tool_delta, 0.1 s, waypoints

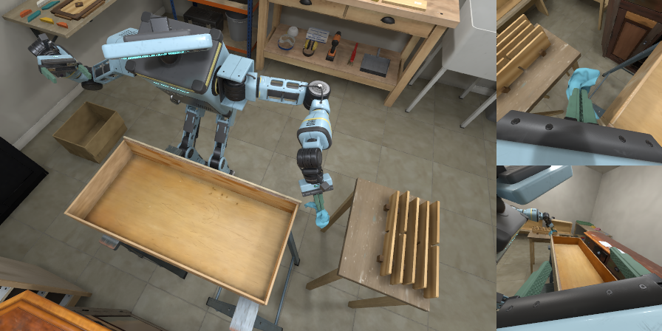R -644 656 764, 74 7 -67, -59 -43 -69, 110. L 289 896 356, 30 78 -54, -95 27 -15, 3. Base. Camera 1093, 2 86 51, 100 -2 0

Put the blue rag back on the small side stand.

R500500500500500500500 L481428515503504483503 B500500500
